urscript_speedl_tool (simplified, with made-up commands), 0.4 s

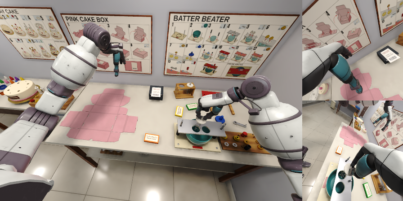R 270 501 355, -1 100 -1, -93 0 37, 0, tips 22 46 153, 24 73 154, 9 56 79. L -199 401 666, 0 100 0, -12 0 -99, 119, tips 21 13 152, 30 -130 154, 6 -130 154. Base. Camera 749, 0 73 68, 100 0 0

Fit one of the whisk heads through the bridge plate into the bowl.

right: speedl(in_tool([-0.002, -0.001, 0.113, 0.00, 0.00, 0.00]), a=5)
right: rq_move(255)
right: set_thumb([0.000, 0.000, 0.000])
right: set_index([0.000, 0.000, 0.000])
right: set_middle([0.000, 0.000, 0.000])
left: speedl(in_tool([0.000, 0.000, 0.000, 0.00, 0.00, 0.00]), a=5)
left: rq_move(0)
left: set_thumb([0.000, 0.000, 0.000])
left: set_index([0.000, 0.000, 0.000])
left: set_middle([0.000, 0.000, 0.000])
set_base([0.000, 0.000, 0.000])
